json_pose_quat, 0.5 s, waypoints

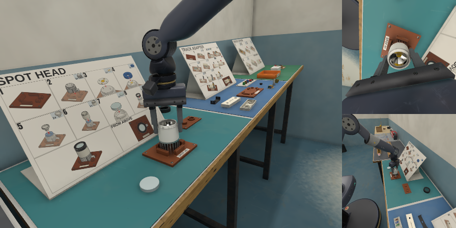R 556 203 75, 0 0 -100, 76 65 0, 57. Base. Camera 188 565 308, 65 -67 -35, -74 -67 -8
{"arm": {"position": [0.556, 0.203, 0.075], "rotation": [0.001, 0.419, 0.908, -0.001], "gripper": 0.057}, "base": [0.000, 0.000, 0.000]}

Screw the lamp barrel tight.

{"arm": {"position": [0.555, 0.202, 0.074], "rotation": [0.001, 0.731, 0.682, -0.001], "gripper": 0.048}}
